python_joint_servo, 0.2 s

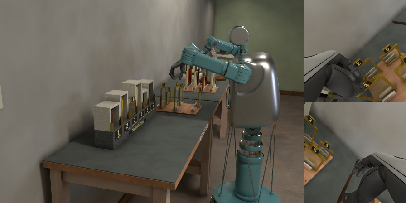R joints 145 80 -107 128 84 -82 48, 445 -336 264, 0 0 -100, 100 -1 0, 56, tips 14 11 124, 21 82 126, 4 82 126. L joints 117 6 -90 94 70 -89 88, 521 -45 226, 0 0 -100, -100 0 0, 20, tips 15 -30 124, 21 -64 125, 4 -65 125. Torso joints 237. Base. Camera -24 2070 612, 31 -92 -25, -94 -33 1
right.servo_j([2.523, 1.405, -1.871, 2.235, 1.468, -1.424, 0.846])
right.gripper.move(0.056)
right.move_thumb(0.014, 0.011, 0.124)
right.move_index(0.021, 0.082, 0.126)
right.move_middle(0.004, 0.082, 0.126)
left.servo_j([2.048, 0.113, -1.575, 1.641, 1.214, -1.556, 1.530])
left.gripper.move(0.020)
left.move_thumb(0.015, -0.030, 0.124)
left.move_index(0.021, -0.064, 0.125)
left.move_middle(0.004, -0.065, 0.125)
torso.move(0.237)
base.move(0.000, 0.000, 0.000)

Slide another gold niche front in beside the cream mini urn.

right.move_thumb(0.015, 0.011, 0.124)
right.move_middle(0.004, 0.083, 0.126)
left.servo_j([2.036, 0.113, -1.583, 1.647, 1.202, -1.551, 1.538])
